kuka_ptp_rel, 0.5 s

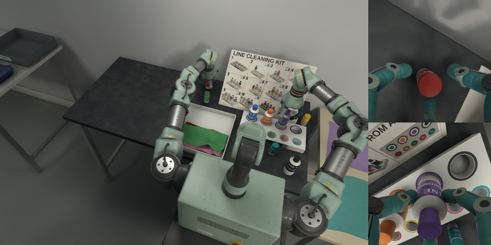R joints 103 26 -96 73 -117 114 -19, 591 -167 104, 0 -1 -100, -88 -48 0, 37, tips 0 -27 146, 24 13 146, -22 13 146. L joints 97 16 -110 30 -99 75 -38, 777 270 55, 40 3 -91, 79 -52 33, 55, tips 0 36 147, 31 -18 146, -31 -17 146. Torso joints 242. Base. Camera -291 33 946, 61 22 -76, 35 -94 0

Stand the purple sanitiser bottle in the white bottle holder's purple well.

R: PTP_REL {A1 -0.47, A2 0.06, A3 0.03, A4 0.19, A5 -0.11, A6 -0.45, A7 0.36}
R: GRIP(22.6)
L: GRIP(56.1)
